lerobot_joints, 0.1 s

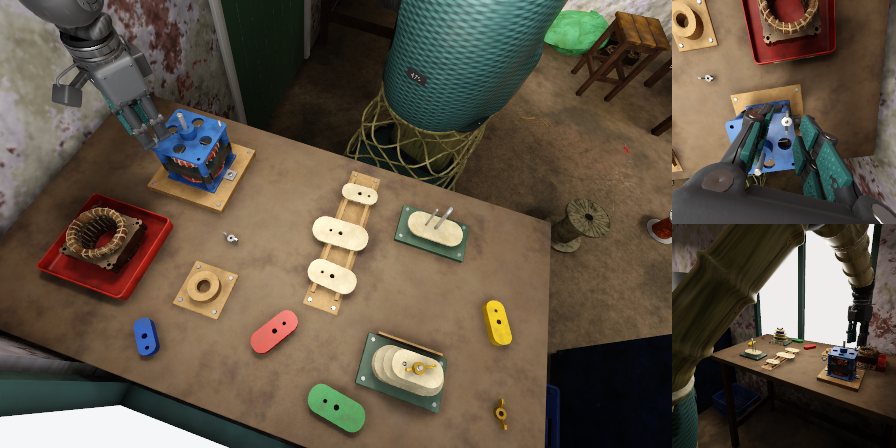R joints 143 17 25 83 -29 -70 25, 828 -194 172, 0 0 -100, -4 -100 0, 36. Torso joints 407. Camera 938 293 642, -38 -23 -89, -66 75 9
{"j1.pos": 143.4, "j2.pos": 16.8, "j3.pos": 25.1, "j4.pos": 82.9, "j5.pos": -29.4, "j6.pos": -69.9, "j7.pos": 25.2, "grip.pos": 32, "t1.pos": 406.6}

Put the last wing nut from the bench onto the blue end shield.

{"j1.pos": 144.1, "j2.pos": 13.0, "j3.pos": 23.9, "j4.pos": 81.2, "j5.pos": -25.6, "j6.pos": -70.6, "j7.pos": 35.6, "grip.pos": 32, "t1.pos": 406.0}
